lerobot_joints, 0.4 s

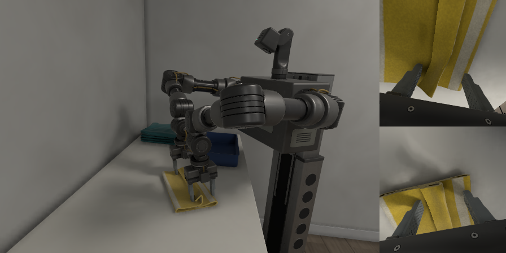R joints 99 9 -113 107 -67 9 96, 437 -75 32, -11 0 -99, -99 0 11, 70. L joints 99 19 -113 112 -68 7 -88, 435 136 33, -12 0 -99, -99 0 12, 70. Torso joints 675. Base. Camera 724 817 503, -31 -91 -27, -95 31 3
{"right_j1.pos": 98.6, "right_j2.pos": 9.2, "right_j3.pos": -112.6, "right_j4.pos": 106.6, "right_j5.pos": -66.7, "right_j6.pos": 8.8, "right_j7.pos": 96.0, "right_grip.pos": 64, "left_j1.pos": 98.6, "left_j2.pos": 18.6, "left_j3.pos": -112.9, "left_j4.pos": 112.4, "left_j5.pos": -68.0, "left_j6.pos": 6.7, "left_j7.pos": -87.5, "left_grip.pos": 64, "t1.pos": 675.1, "forward.pos": 0.0, "left.pos": 0.0, "turn_left.pos": 0.0}

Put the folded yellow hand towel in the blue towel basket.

{"right_j1.pos": 98.6, "right_j2.pos": 9.4, "right_j3.pos": -111.6, "right_j4.pos": 113.9, "right_j5.pos": -66.7, "right_j6.pos": 6.3, "right_j7.pos": 102.7, "right_grip.pos": 64, "left_j1.pos": 98.3, "left_j2.pos": 19.1, "left_j3.pos": -112.0, "left_j4.pos": 119.3, "left_j5.pos": -68.3, "left_j6.pos": 4.5, "left_j7.pos": -81.5, "left_grip.pos": 64, "t1.pos": 677.2, "forward.pos": 0.0, "left.pos": 0.0, "turn_left.pos": 0.0}
